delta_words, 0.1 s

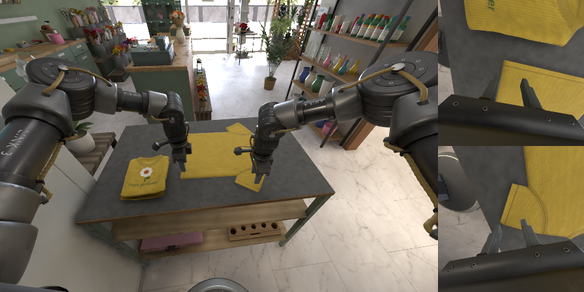R 151 532 390, 0 100 0, -7 0 100, 41. L -155 532 451, 0 100 0, -8 0 100, 42. Base. Camera 1404, 0 68 73, 100 0 0

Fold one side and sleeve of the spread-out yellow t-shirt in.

R down 2 tipaway 0 L down 2
